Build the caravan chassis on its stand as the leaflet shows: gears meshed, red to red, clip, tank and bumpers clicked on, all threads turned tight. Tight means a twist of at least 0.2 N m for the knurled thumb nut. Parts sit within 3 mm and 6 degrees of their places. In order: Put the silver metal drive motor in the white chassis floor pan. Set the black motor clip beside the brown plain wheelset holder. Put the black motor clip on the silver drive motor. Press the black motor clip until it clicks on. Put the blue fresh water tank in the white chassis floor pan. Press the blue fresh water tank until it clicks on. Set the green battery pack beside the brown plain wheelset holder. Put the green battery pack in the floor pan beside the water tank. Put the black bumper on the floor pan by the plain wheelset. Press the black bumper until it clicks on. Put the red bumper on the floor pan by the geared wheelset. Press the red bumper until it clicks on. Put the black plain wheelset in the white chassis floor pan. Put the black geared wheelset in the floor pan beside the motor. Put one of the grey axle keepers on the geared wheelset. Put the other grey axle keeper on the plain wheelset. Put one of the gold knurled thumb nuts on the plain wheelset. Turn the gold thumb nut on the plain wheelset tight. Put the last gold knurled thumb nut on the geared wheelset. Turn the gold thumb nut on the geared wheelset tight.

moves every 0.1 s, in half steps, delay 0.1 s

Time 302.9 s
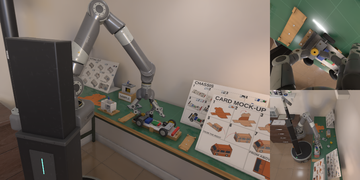C519 R521616482500600500598500522027t500473658i530621660m500524660r470622660e453476472

R500500500502398499500i500503497r500504496
R500500500500398500500
R501498502500398500500
R498500501501398502500
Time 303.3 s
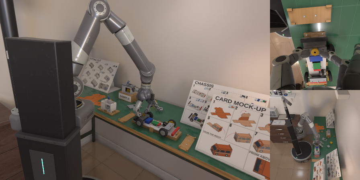C519 R521616482500600500552500585027t500473658i530624657m500524660r470622659e455475467

R498500501501404502500
R500500500500442500500
R500500500500482500500
hold
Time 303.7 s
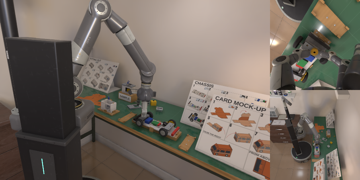C519 R521616482499600500498500600027t500473658i530625657m500524660r470622659e456475464

hold
Rt500504500m500496500r500503497
Rt500505500m500495500
Rt500505500m500495500
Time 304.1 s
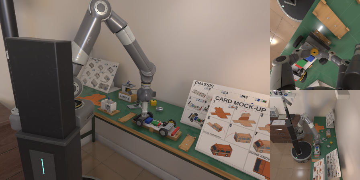C519 R520616482499600500498500600024t500475658i530625657m500522660r470622660e456475464

Rt500504500m500495500
Rt500498499m500495500
Rt500501498i500499501m500496498r500503497
Rt500508495i500494505m500487492r500500499
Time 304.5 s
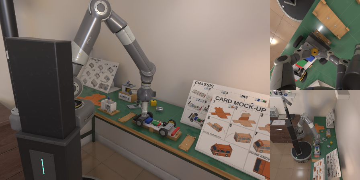C519 R520616482499600500498500600018t500476658i530624657m500518660r470621660e456475464

Rt500514492i500493506m500480487r500496503
R499500498500508500500t500516491i500492506m500477485r500494505
R500500500500544500500t500517491i500492506m500475485r500495504
R502500499500584500500i500492506r500496503
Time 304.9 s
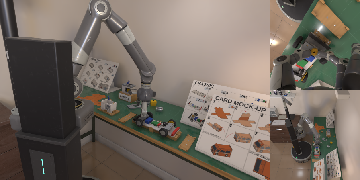C519 R521616482499600500513500599018t500477658i530616664m500518660r470613667e456475465

R502500499500602500500i500492505r500496502
R501500497498604501500i500492505r500497502
R499500498498604501500i500492505r500498501
R499500498499602498500i500492505r500495503
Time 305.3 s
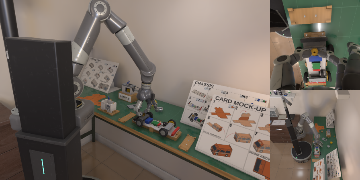C519 R521616482499600500580501559017t500478658i530606671m500518660r470609669e454476470

R499500498499602498500i500492505r500495503
R499500498500602500500i500493503r500495503
R499500498500602500500
R499500498498604501500e487510537
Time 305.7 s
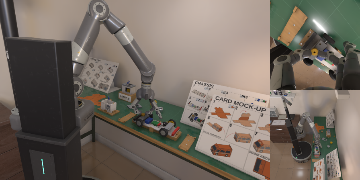C519 R521616482500600500599500484017t500478658i530597675m500518660r470603673e452477475

R497500499498604501500i500498501m500475485r500498501
R497500499500602500500
R497500499500602500500
R496500500498604501500t500515491m500476485r500498501
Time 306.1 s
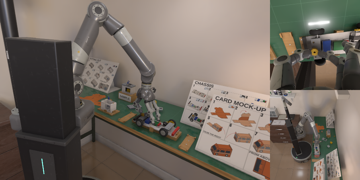C519 R521616481499600501557501418017t500478659i530595676m500518660r470602674e449480483

R496500500498604501500
R496500500498602501500
R496500501498602501500
R496500501497602499500r500499500
